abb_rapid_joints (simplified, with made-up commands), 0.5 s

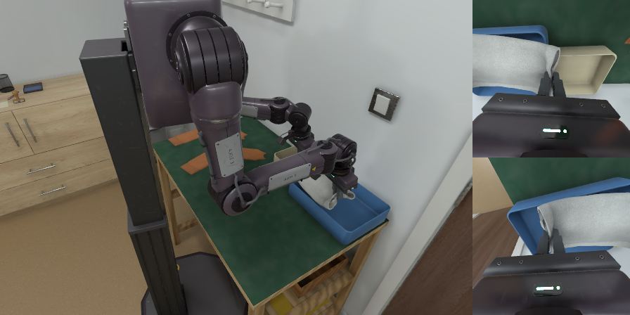R joints 3 1 -13 89 -3 -79 9, 505 -141 134, 22 2 -98, -10 99 0, 7. L joints 8 6 -30 88 -13 -81 49, 484 65 135, 22 2 -97, -10 99 0, 6. Torso joints 945. Base. Camera -27 -680 803, 24 76 -61, 95 -30 1
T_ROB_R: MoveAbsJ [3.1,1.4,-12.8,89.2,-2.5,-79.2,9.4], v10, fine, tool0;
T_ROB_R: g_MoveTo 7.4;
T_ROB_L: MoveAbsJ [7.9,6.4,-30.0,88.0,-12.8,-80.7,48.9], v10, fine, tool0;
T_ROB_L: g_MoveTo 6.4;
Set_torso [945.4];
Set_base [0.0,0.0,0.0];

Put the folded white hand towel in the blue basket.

T_ROB_R: MoveAbsJ [16.7,-0.5,-1.8,72.5,-11.2,-77.4,-0.4], v200, fine, tool0;
T_ROB_R: g_MoveTo 5.5;
T_ROB_L: MoveAbsJ [19.4,-1.3,-34.6,71.7,-6.2,-80.2,53.8], v150, fine, tool0;
T_ROB_L: g_MoveTo 4.8;
